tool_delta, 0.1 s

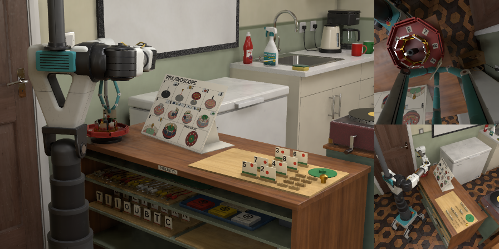R -356 611 2655, 5 100 -5, 7 5 100, 0, tips 0 -8 199, 4 3 198, -4 3 199. Base. Camera 1543, 0 25 97, 100 0 0

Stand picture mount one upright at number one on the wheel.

R500501505499499500503t500511497i487492494m514491493 B500500500
